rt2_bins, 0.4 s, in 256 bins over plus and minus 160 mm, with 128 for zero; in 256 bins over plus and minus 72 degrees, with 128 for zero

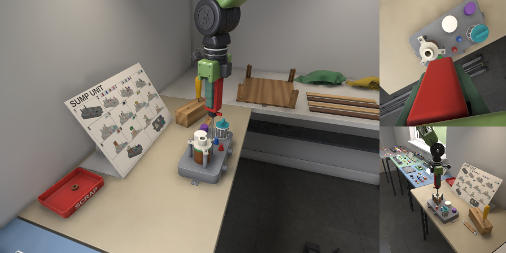R 743 -29 240, 0 0 -100, 11 -99 0, 41. Camera 386 480 546, 56 -63 -53, -75 -66 -2

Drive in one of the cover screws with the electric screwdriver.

0 128 128 139 128 128 133 177
